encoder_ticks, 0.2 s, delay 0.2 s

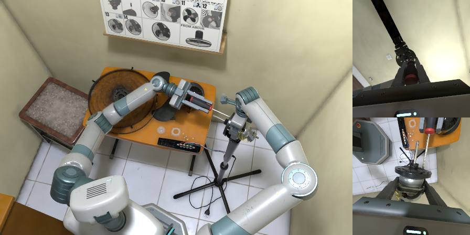R joints 113 32 -110 93 -72 83 -32, 640 -182 984, 0 -2 -100, 100 -2 0, 81. L joints 48 25 -39 85 -55 56 -84, 668 -20 984, 1 -100 2, 96 2 29, 30. Torso joints 626. Base. Camera 37 -263 2259, 36 24 -90, 50 -87 -3
3335,2411,798,3108,1234,2992,1685,81,2589,2334,1599,3016,1421,2690,1088,30,626,0,0,2048

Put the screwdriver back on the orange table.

3335,2410,799,3109,1233,2991,1681,71,2544,2273,1708,3017,1319,2764,466,20,626,0,0,2048
